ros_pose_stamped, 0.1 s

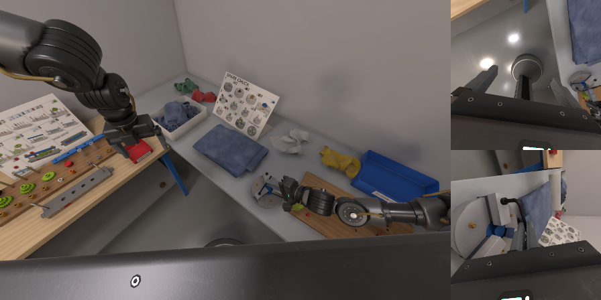R 398 -214 135, 61 60 -52, 36 38 85, 5. L 431 238 369, 0 0 -100, 22 -97 0, 110. Base. Camera 124 -4 760, 60 -3 -80, -6 -100 0
right_pose: {position: {x: 0.3977, y: -0.2136, z: 0.1352}, orientation: {x: 0.330, y: 0.807, z: 0.450, w: 0.195}}
right_gripper: {position: 0.0054}
left_pose: {position: {x: 0.4312, y: 0.2380, z: 0.3690}, orientation: {x: 0.994, y: 0.112, z: -0.001, w: 0.001}}
left_gripper: {position: 0.1100}
base: {forward: 0.0000, left: 0.0000, turn_left: 0.000}

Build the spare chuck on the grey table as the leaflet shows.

right_pose: {position: {x: 0.3979, y: -0.2137, z: 0.1440}, orientation: {x: 0.329, y: 0.807, z: 0.450, w: 0.194}}
right_gripper: {position: 0.0003}
left_pose: {position: {x: 0.4310, y: 0.2381, z: 0.3690}, orientation: {x: 0.994, y: 0.112, z: -0.001, w: 0.001}}
base: {forward: 0.0000, left: -0.0001, turn_left: 0.000}
